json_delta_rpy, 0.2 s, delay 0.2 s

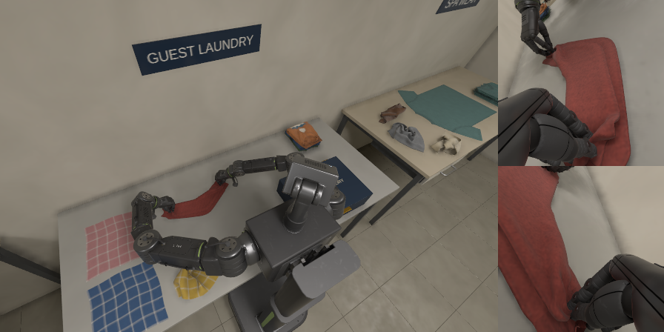R 583 40 17, 12 -1 -99, 56 82 6, 0, tips 11 38 104, 18 41 105, 2 44 105, -11 38 102, -23 40 92. L 541 347 17, 0 0 -100, -17 99 0, 0, tips 13 -33 106, 18 -46 106, 3 -42 106, -10 -39 103, -23 -40 92. Base. Camera -147 306 1116, 54 -34 -77, -48 -88 5

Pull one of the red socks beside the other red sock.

{"right": {"position": {"x": -1.2, "y": -2.3, "z": -0.1}, "grip": 0.44, "thumb": {"thumb_x": -1.2, "thumb_y": -27.6, "thumb_z": 5.1}, "index": {"index_x": -0.2, "index_y": 18.5, "index_z": 0.8}, "middle": {"middle_x": 0.2, "middle_y": 12.7, "middle_z": 0.8}, "ring": {"ring_x": 0.4, "ring_y": 5.4, "ring_z": -0.6}, "little": {"little_x": 1.7, "little_y": 7.7, "little_z": -1.0}}, "left": {"position": {"x": -0.2, "y": 2.5, "z": -0.2}, "grip": 0.45, "thumb": {"thumb_x": -1.5, "thumb_y": 29.5, "thumb_z": 5.3}, "index": {"index_x": 0.0, "index_y": -18.2, "index_z": 1.0}, "middle": {"middle_x": 0.0, "middle_y": -12.6, "middle_z": 0.3}, "ring": {"ring_x": 0.4, "ring_y": -8.4, "ring_z": -0.6}, "little": {"little_x": 1.4, "little_y": -8.4, "little_z": -1.1}}}
